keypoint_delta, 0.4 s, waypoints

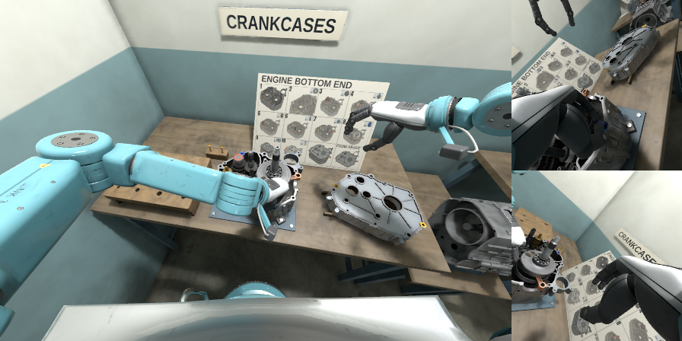R 268 300 338, -19 96 22, -62 -29 73, 48, tips 15 15 125, 21 78 125, 4 78 126. L 55 462 230, 3 100 4, -69 5 -73, 0, tips 18 -35 106, 19 -55 108, 7 -45 64. Base. Camera 601, 0 79 61, 100 0 0

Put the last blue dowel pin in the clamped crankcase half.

R499500500499498503505502497t500500500i500500501m500500499 L500511501500501499500501499t501497498i501505498m500500500 B500501500
